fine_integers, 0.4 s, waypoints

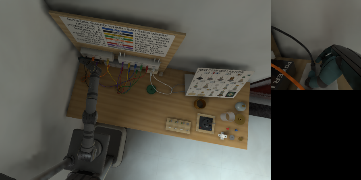R 724 186 198, 69 17 -70, -2 98 21, 16, tips 15 18 90, 14 57 91, 5 36 59. Base. Camera 323 -265 1356, 19 2 -98, 18 -98 1
72430,18634,19787,732,23630,2590,1612,1460,1808,8996,1433,5726,9145,504,3635,5890,0,0,0

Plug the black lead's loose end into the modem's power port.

71792,18546,19432,935,23616,2498,1366,1434,2078,9095,1431,5782,9139,505,3658,6183,-13,87,0
